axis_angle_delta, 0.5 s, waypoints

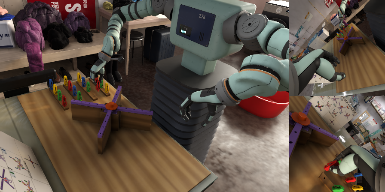R 390 -272 138, 0 0 -100, 99 11 0, 6, tips 13 26 104, 14 51 105, 6 37 55. L 416 336 341, 0 -1 -100, -34 94 0, 31, tips 12 -18 104, 18 -61 105, 4 -62 105. Base. Camera 831 577 703, -56 -62 -55, -78 62 9

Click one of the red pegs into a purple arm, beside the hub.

right position: -1.3 11.2 5.0; rotation: 0.01 -0.01 1.00 18.8; gripper: 0.0; thumb: 0.1 0.7 -0.2; index: 0.1 -0.8 -0.2; middle: 0.0 0.1 -0.1
left position: 0.0 0.1 -0.1; rotation: 0.21 -0.51 0.84 0.6; thumb: 0.0 0.0 0.0; index: 0.0 0.1 0.0; middle: 0.0 0.0 0.0
base: 0.0 0.0 0.0
